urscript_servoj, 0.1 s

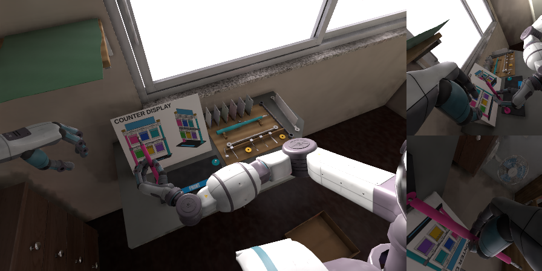R joints 87 -6 -98 99 -31 -68 -3, 596 427 189, 100 2 2, -2 100 -3, 10, tips 21 44 152, 29 74 154, 5 74 155. L joints 94 107 -56 104 137 -66 -51, 508 583 419, 15 -16 -98, -68 70 -21, 24, tips 22 -35 154, 30 -80 155, 6 -80 154. Torso joints 428. Base. Camera 132 279 865, 63 -9 -77, -21 -98 -5
servoj([1.5106, -0.1075, -1.7022, 1.7217, -0.5347, -1.1921, -0.0594]) # right
rq_move(235) # right
set_thumb([0.021, 0.044, 0.152]) # right
set_index([0.029, 0.074, 0.154]) # right
set_middle([0.005, 0.074, 0.155]) # right
servoj([1.6463, 1.8723, -0.9740, 1.8201, 2.3853, -1.1465, -0.8970]) # left
rq_move(204) # left
set_thumb([0.022, -0.035, 0.154]) # left
set_index([0.030, -0.080, 0.155]) # left
set_middle([0.006, -0.080, 0.154]) # left
set_torso([0.428])
set_base([0.000, 0.000, 0.0000])

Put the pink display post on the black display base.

servoj([1.4749, -0.1024, -1.6811, 1.7208, -0.5530, -1.1757, -0.0891]) # right
rq_move(255) # right
set_thumb([0.023, 0.070, 0.142]) # right
set_index([0.029, 0.056, 0.147]) # right
set_middle([0.006, 0.064, 0.150]) # right
servoj([1.6455, 1.8710, -0.9750, 1.8190, 2.3848, -1.1462, -0.8976]) # left
rq_move(203) # left
set_base([0.000, 0.000, 0.0002])
